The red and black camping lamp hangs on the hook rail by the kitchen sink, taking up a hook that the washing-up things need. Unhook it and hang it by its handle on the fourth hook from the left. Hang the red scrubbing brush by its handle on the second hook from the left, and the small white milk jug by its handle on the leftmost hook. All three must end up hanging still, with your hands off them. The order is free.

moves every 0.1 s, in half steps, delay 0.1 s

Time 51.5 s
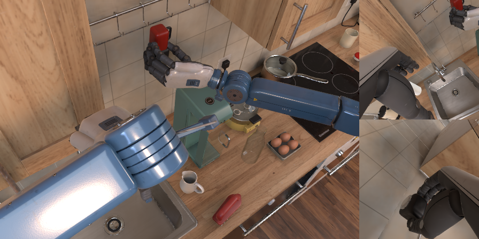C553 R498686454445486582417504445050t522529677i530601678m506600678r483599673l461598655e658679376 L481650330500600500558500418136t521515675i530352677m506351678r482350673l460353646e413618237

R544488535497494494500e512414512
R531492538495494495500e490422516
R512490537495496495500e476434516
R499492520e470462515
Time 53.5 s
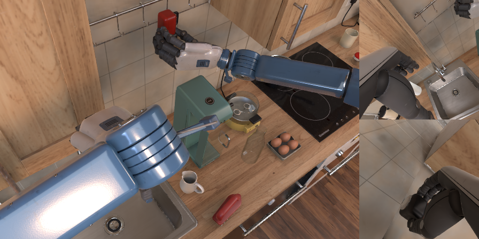C553 R503685470441491580419503441050t521529676i530601678m506600678r482599673l461598655e654657381 L482650330500600500558500418136t521515675i530352677m506351678r482350673l460353646e413618237

R480498526503500495500
R494506513507500491500
R507512505510502486500
R512518500512502484500
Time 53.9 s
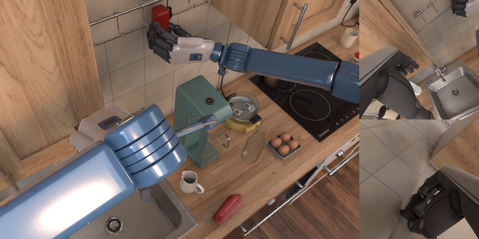C553 R499687477440492580420510441050t521529676i530601678m506600678r482599673l461598655e647653383 L481651331500600499558500418136t521515675i530352677m506351678r482350673l460353646e413618237

R510514500512500484500
R509510503511500482500
R507506505513500482500
R509502505513502482500
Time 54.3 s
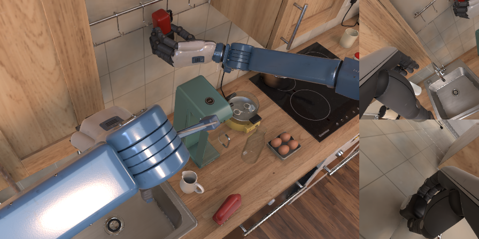C553 R501690479439492579422525443050t521529676i530601678m506600678r482599673l461598655e646648384 L482650331500600499558500418136t521515675i530352677m506351678r482350673l460353646e413618237

R511502502511502482500
R512500502511500482500
R513500504512500484500
R513500504512502484500
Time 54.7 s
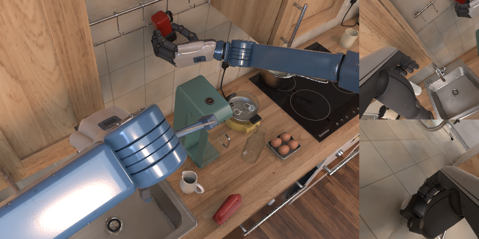C553 R503691480438492578426538445050t521529676i530601678m506600678r482599673l461598655e646644384 L481651331500600499558500418136t521515675i530352677m506351678r482350673l460353646e413618237

R511502504511502482500
R509500503511500482500
R509500503510500484500
R504498499
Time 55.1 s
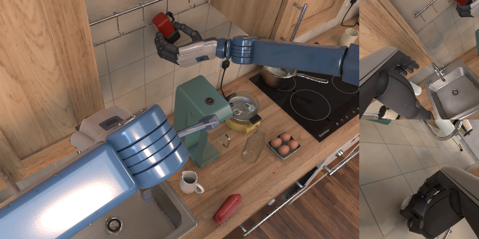C553 R506692482438493578431552449050t521529676i530601678m506600678r482599673l461598655e645637383 L482650331500600499558500418136t521515675i530352677m506351678r482350673l460353646e413618237

hold
R499498496
hold
Rt500524495i500487498m500494498r500495499
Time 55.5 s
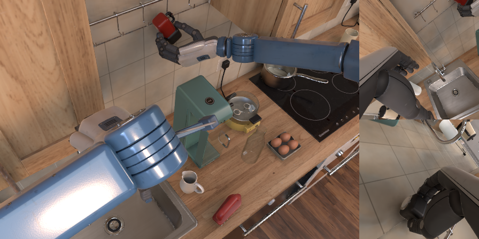C553 R506692482437494578433555450050t521529676i530600678m506600678r482599673l461598655e644635383 L482650330500600500558500418136t521515675i530352677m506351678r482350673l460353646e413618237

Rt500508499i500496500m500498500r500498500
Rt500499500i500501500m500501500r500501500
Rl500501500
Rm500501500r500501500l500502500
Rt500500499i500501500m500501500r500501500
Rt500498500i500503500m500503500r500503500l500504500
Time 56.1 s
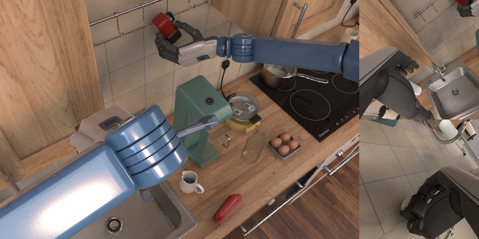C553 R506693482437494578433555450054t520526677i530602678m505602678r482600673l461599655e644635383 L481651331500600499558500418136t521515675i530352677m506351678r482350673l460353646e413618237

Rt501495500i500508500m500507500r500508500l500509500
Rt501492500i500510500m500510500r500512499l500514500
Rt501494500m500509500r500511499l501512500
Rt500498500l500508500
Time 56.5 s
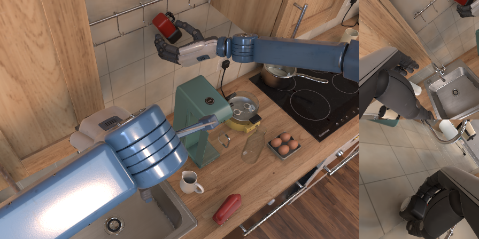C553 R506693482437494578433555450069t521520676i530611678m505610678r482610673l461611655e644635383 L481650331500600499558500418136t521515675i530352677m506351678r482350673l460353646e413618237

Rr500502500
hold
hold
hold
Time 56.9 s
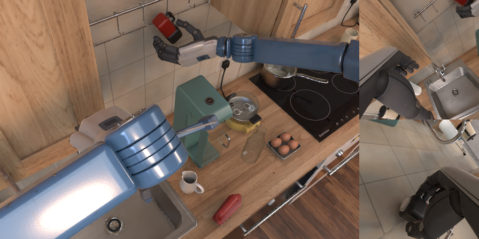C553 R506693482437494578433555450072t521520676i530613678m505613678r482614673l461616655e644635383 L481650331500600499558500418136t521515675i530352677m506351678r482350673l460353646e413618237

hold
hold
R499498494
R497498494
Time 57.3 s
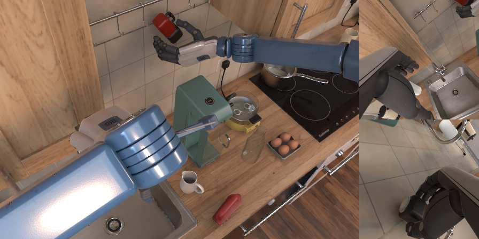C553 R506693482437494578433555450072t521520676i530613678m505613678r482614673l461616655e644635383 L481650331500600499558500418136t521515675i530352677m506351678r482350673l460353646e413618237

hold
hold
hold
R515498479 L505522505502500500500t500497501i500503501m500503500r500504500l500502501
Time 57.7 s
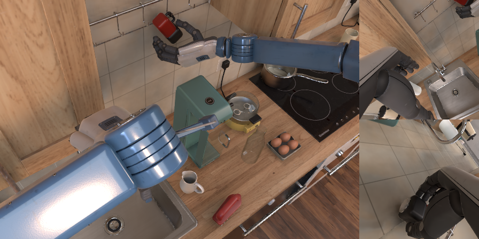C553 R506693482437494578433555450072t521520676i530613678m505613678r482614673l461616655e644635383 L481650331500600499558500418136t521515675i530352677m506351678r482350673l460353646e413618237

R528498461 L509548515506500497500t500494501i500507501m500507500r500507500l500505503
R539500453 L512574524507500495500t500490501i500510501m500510500r500510500l500507504
R538504449 L515588532509502494500t500489500i500510500m500511500r500510500l500506503
R535512442501500504500 L516598536509502494500t500489500i500509500m500511500r500511500l501507503e495568519
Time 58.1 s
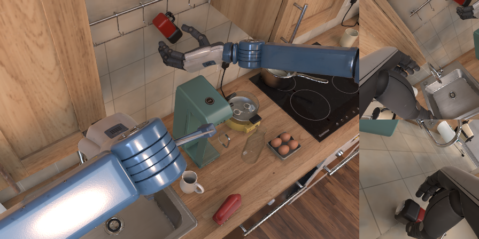C553 R513693474438494578433555451072t521520676i530613678m505613678r482614673l461616655e655636381 L484664337503600504557501418122t522505677i530362678m506361678r482360673l460360650e412627240

R530520434499500508500e553558487 L516596534509502494500t500490500i500510500m500511500r500511500l501507503e497566517
R523522441500500510500e542566487 L513580528509500494500i500510500m500511500r500511500l500505502e496558511
R515520453500500510500 L510562521509500494500t500494500i500504500m500505500r500505500l499505502e499546508
R509522458500498510500 L509554517507500495500t500495500i500504500m500504500r500504500
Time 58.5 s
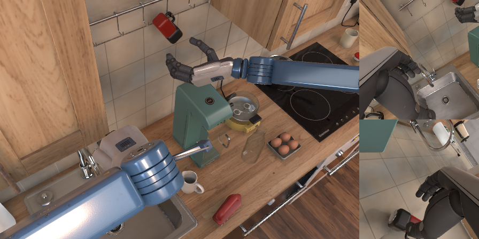C553 R518698463439491579429551451072t521520676i530613678m505613678r482614673l461616655e667650377 L487682344507599509557503418100t522495677i530374678m506374678r482373673l461371654e412638243

R509520458502498510500 L509556517507502495500t500494500i500502500m500501500
R508520460502500510500e514568488 L512570522509502492500t499500500i500499500r500501500l500499500
R508520464500500510500e510558488 L513580528511504492500t500499500i500501500m500501500r500501500
R504512475501500508500e503536493 L515592532513504490500
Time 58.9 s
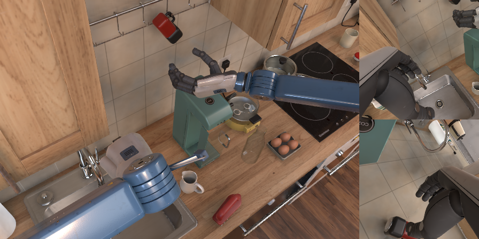C553 R520701456439487579426546451072t521520676i530613678m505613678r482614673l461616655e672661374 L490694349511599513556505417096t521492677i530374678m506375678r482375673l461373655e412645244

Re494514501 L516598534514504488500
L516600536517506483500
R497496494 L516600534517508481500e505592479
L513602532519508481500e508590476
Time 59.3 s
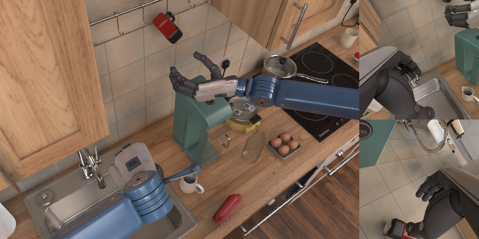C553 R521703455440485578425545451072t521520676i530613678m505613678r482614673l461616655e674666372 L495717359524595522551507415094t521491677i530376678m506375678r482375673l461372655e412666242

L516602534519508479500e510594472
L516604534520510476500e513596469
L514602534520510474500e517594469
L512604535520512472500e521590470
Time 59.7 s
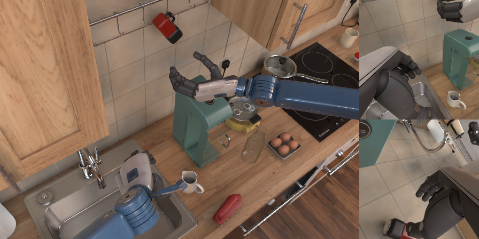C553 R521702454440485578425545451072t521520676i530613678m505613678r482614673l461616655e674666372 L500739368541586530546509411094t521491677i530376678m506375678r482375673l461372655e415685236

L510604537519512470500e529588477
L508604537520512472500e535582488
L508604537518512473500
R499498494 L508604537514512475500
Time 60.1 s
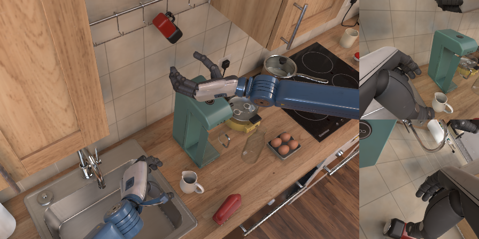C553 R521702454440485578425545451072t521520676i530613678m505613678r482614673l461616655e674665372 L503760377561572533537511408094t521491677i530376678m506375678r482375673l461372655e421700234

L505604540512512476500
L505602542511510480500
L505602542507508483500
L509600543504508485500
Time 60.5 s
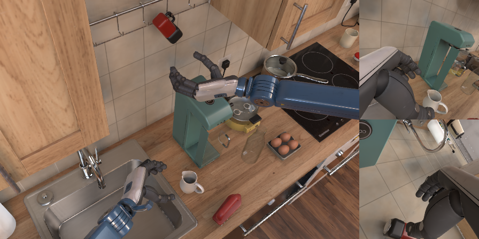C553 R521703455440485578425545451072t521520676i530613678m505613678r482614673l461616655e674665372 L506779385573561531530512405094t521491677i530376678m506375678r482375673l461372655e427705242

L509596545502506489500
L513590542501504494500
L518584538497504496500
L521564531
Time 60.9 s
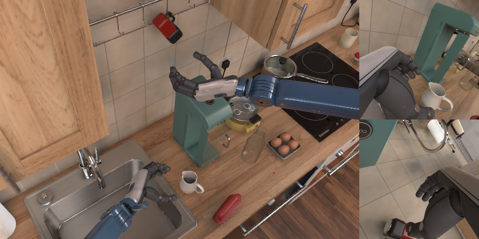C553 R521703455440485578425545451072t521520676i530613678m505613678r482614673l461616655e674666372 L509800394580553526525510404094t521491677i530376678m506375678r482375673l461372655e442709260

L522542523498500502500
L514520510
L504504501
hold
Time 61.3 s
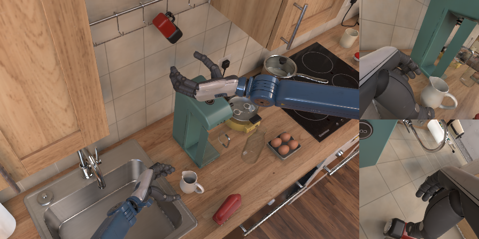C553 R521702455440485578425545451072t521520676i530613678m505613678r482614673l461616655e674666372 L513809399581554524524508403094t521491677i530376678m506375678r482375673l461372655e455713269

hold
hold
hold
hold
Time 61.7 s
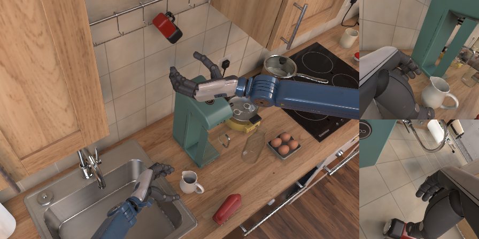C553 R521702454440485578425545451072t521520676i530613678m505613678r482614673l461616655e674666372 L513809399580554525524509403094t521491677i530376678m506375678r482375673l461372655e455713269

L501494494
hold
hold
hold
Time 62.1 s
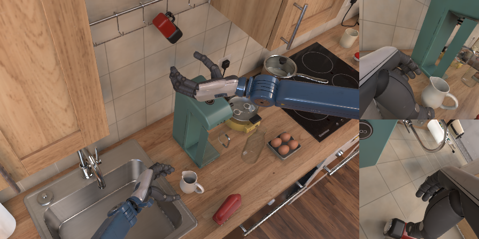C553 R521702455440485578425545451072t521520676i530613678m505613678r482614673l461616655e674666372 L513809398580554525524509403094t521491677i530376678m506375678r482375673l461372655e454713269

hold
L517504503
L534512511
L549518516
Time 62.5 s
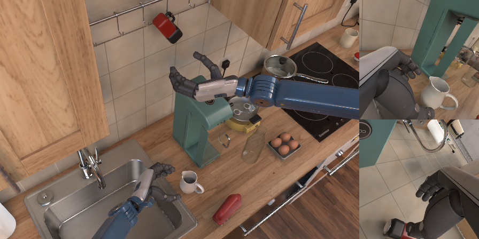C553 R520702454440485578425545451072t521520676i530613678m505613678r482614673l461616655e674666372 L515810399581554525524509403094t521491677i530376678m506375678r482375673l461372655e456713269

L552520518
L547520513
L538520508
L529516505
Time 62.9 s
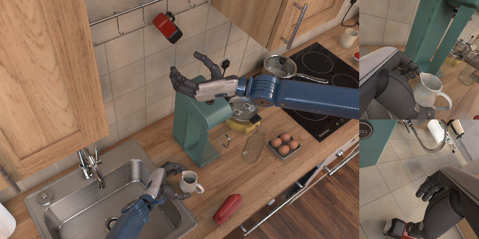C553 R521703455440485578425545451072t521520676i530613678m505613678r482614673l461616655e674666372 L525815403581554524524508403094t521491677i530376678m506375678r482375673l461372655e467717274

L527516502e555522513
L516508499e540516510
Le526508508
hold
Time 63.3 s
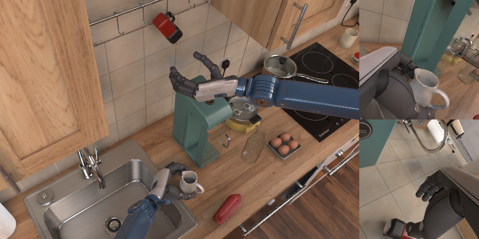C553 R521702455440485578425545451072t521520676i530613678m505613678r482614673l461616655e674666372 L529818405581554525524509403094t521491677i530376678m506375678r482375673l461372655e474721276

hold
Lt500498500i500501500m500502500r500502500l500503501
Lt500495500i500504500m500505500r500505500l500506501
Lt500495500r500505500
Lt500495500i500504500m500505500r500505500l500504500
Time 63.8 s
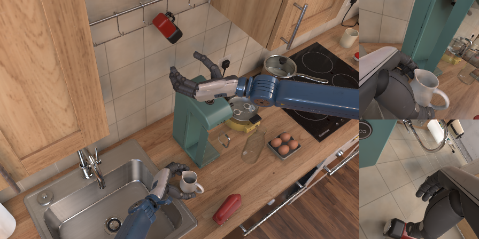C553 R521702455440485578425545451072t521520676i530613678m505613678r482614673l461616655e674666372 L529818405580554525524509403091t522489677i530377678m506377678r482377673l461375655e474721275

Lt500496500i500504500m500505500r500505500l500503499
L501496494t500496500i500504500m500505500r500505500
Lt500496500i500504500m500505500r500505500l500503500
Lt500496500i500505500m500505500r500505500l500505500
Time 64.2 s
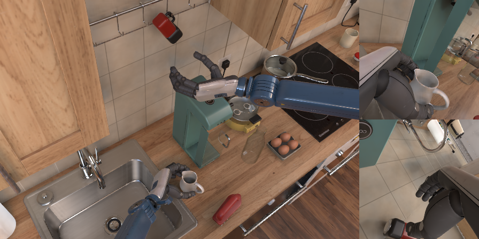C553 R521702455440485578425545451072t521520676i530613678m505613678r482614673l461616655e674666372 L529818405580554525524509403078t522483677i530383678m506385678r482384673l461381655e474721275

Lt500496500i500505500m500505500r500505500l500505500
Lt500496500i500505500m500505500r500505500l500504500
Lt500496500i500505500m500505500r500505500l500505500
Lt500496500i500505500m499500500r500505500l500505500
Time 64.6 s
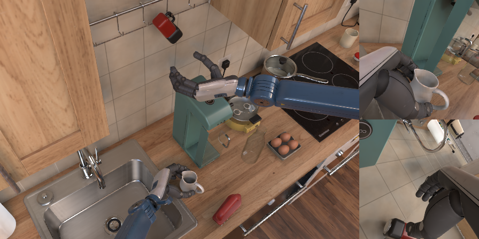C553 R521702455440485578425545451072t521520676i530613678m505613678r482614673l461616655e674666372 L529818405580554525524509403068t522479677i530389678m506390678r482390673l461386655e474721275

Lt500501500i500505500m500499500r500505500l500505500
Li500506500r500505500l500505500
Li500501500r500505500l500505500
Lt500488499i500506499m500504499r500501500l500502500
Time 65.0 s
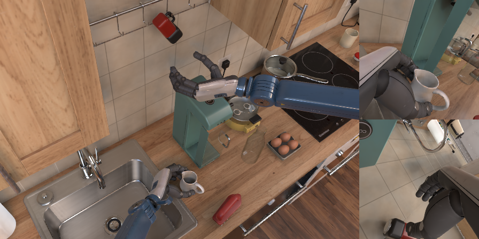C553 R521702455440485578425545451072t521520676i530613678m505613678r482614673l461616655e674666372 L529818405580554525524509403066t522479677i530393678m506389678r483396673l461392655e474721275

Lt501475497i500511498m500507499
Lt502467494i500516497m500509498
Li500517497
Lt502468493i499520496m500512498r500502500l500502500
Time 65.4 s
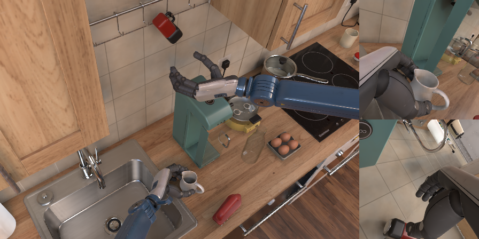C553 R521702455440485578425545451072t521520676i530613678m505613678r482614673l461616655e674666372 L530818405580554525524509403061t522475677i530394678m506391678r482398673l461396655e474721275

Lr500503500
hold
Lr500504499l500501500
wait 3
L499496492
hold
hold
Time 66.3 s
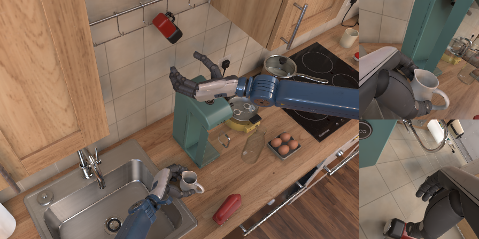C553 R521702455440485578425545451072t521520676i530613678m505613678r482614673l461616655e674666372 L529818405580554525524509403061t522475677i530395678m506392678r482399672l461396655e474721275

hold
L499472496
L497448496500500498500
L487428506503496491500
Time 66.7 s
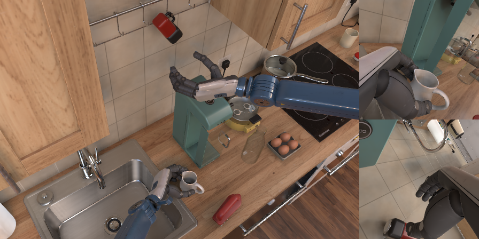C553 R521703455440485578425545451072t521520676i530613678m505613678r482614673l461616655e674666372 L530816405580554525524509403061t522475677i530395678m505392678r482399672l461396655e472721274

L474426516505494483500
L460434529510490476500t500468493i500517496
L450446539515486471500
L446458541517482469500
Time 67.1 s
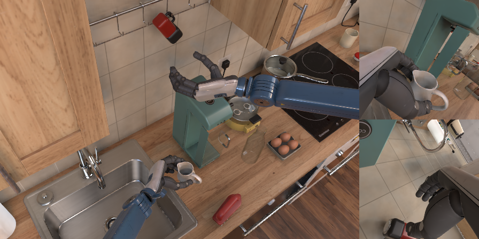C553 R520702454440485578425545451072t521520676i530613678m505613678r482614673l461616655e674666372 L523800410585542532531510405059t522475677i530396678m505392678r482398672l461396655e467718273

L446460539517480471500
L449458533518478473500
L452456528516476473500
L453454522516474473500
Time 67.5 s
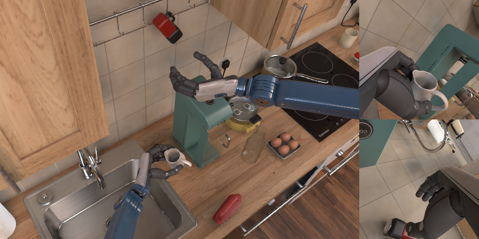C553 R521703455440485578425545451072t521520676i530613678m505613678r482614673l461616655e674666372 L513792420586522546544513411059t521475677i530396678m506392678r482398672l461396655e476722276

L458452515516474473500
L459448511516474475500
L465444508516472475500
L466440504514470475500
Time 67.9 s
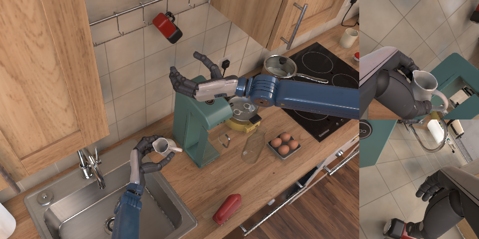C553 R521702455440485578425545451072t521520676i530613678m505613678r482614673l461616655e674666372 L502782427579501562561513422059t521475677i530396678m506392678r482398672l461396655e486724279

L468436501514472475500
L465432498514472475500e498514486
L469430497514472475500e498510490
L471426497512470476500e496510488
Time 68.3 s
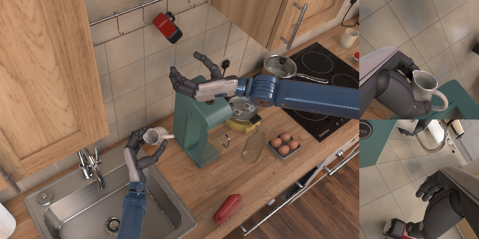C553 R521702455440485578425545451072t521520676i530613678m505613678r482614673l461616655e674666372 L493769430563482575577508437059t521475677i530396678m506392678r482398672l461396655e481728272

L473424494512470476500e504512489
L476420492512472476500e516518485
L476420490510472474500e526524486
L476412490508472474500e531524489
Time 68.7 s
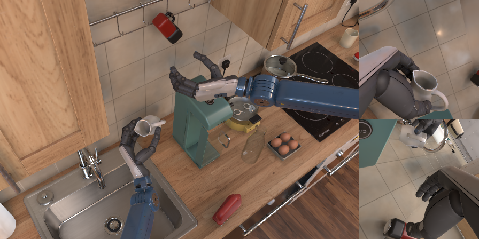C553 R521703455440485578425545451072t521520676i530613678m505613678r482614673l461616655e674666372 L484751430539466586590496457059t521475677i530396678m506392678r482398672l461396655e480735263

L475408486508470474500e526514496
L473402484508470474500e515502506
L473400484506472473500e508494513
L475396484505474471500e501486520
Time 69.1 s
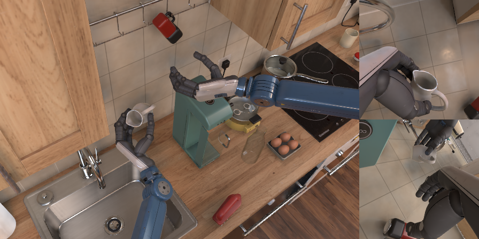C553 R521702454440485578425545451072t521520676i530613678m505613678r482614673l461616655e674666372 L477732428513459590595480477059t521475677i530396678m506392678r482398672l461396655e482739260

L475392484503474471500t503468493i499517497m501511497e493476530
L475388484501476471500e493470534
L473386484499478472500e490464540
L469386485497480470500e483454545
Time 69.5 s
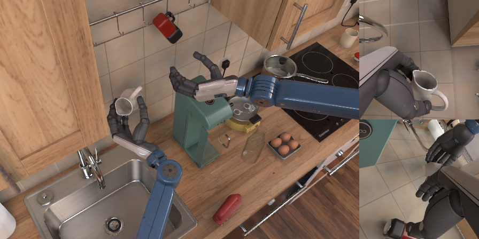C553 R521703455440485578425545451072t521520676i530613678m505613678r482614673l461616655e674666372 L470713425491459591592462493059t522475677i530396678m506392678r482398672l461396655e481736262

L467386487497482470500e470440554
L464392494495486468500e469432556
L464406500493490469500e471428556
L467428508494494475500e480436550
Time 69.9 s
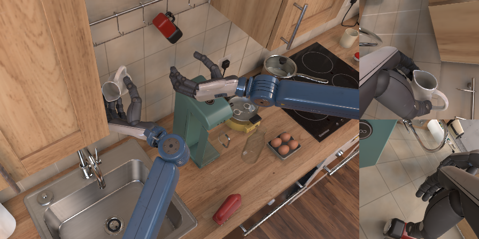C553 R521702455440485578425545451072t521520676i530613678m505613678r482614673l461616655e674666372 L461690423469470590580440507059t522475677i530396678m506392678r482398672l461396655e473723273

L472452513495496483500e484444539
L483476509498498490500e490464526
hold
hold
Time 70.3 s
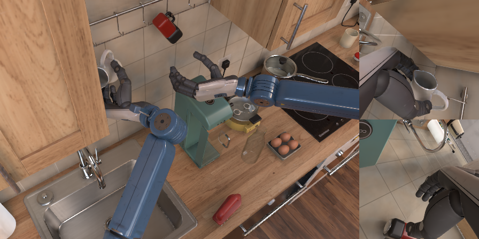C553 R521703455440485578425545451072t521520676i530613678m505613678r482614673l461616655e674666372 L456683426464477590572431511059t522475677i530396678m506392678r482398672l461397655e470716278

hold
hold
hold
L486488512508504501500
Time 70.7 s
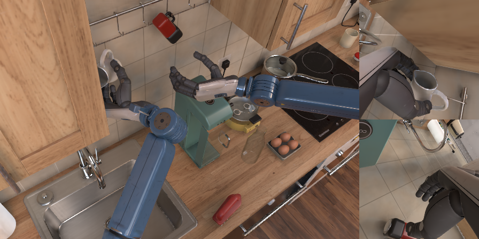C553 R521702455440485578425545451072t521520676i530613678m505613678r482614673l461616655e675666372 L457683425464477590572432511059t522475677i530396678m506392678r482398672l461397655e470716278

L472480529514506500500
L467482536512506500500e495470519
L471488535e490460524
L471494531502502500500e492458526
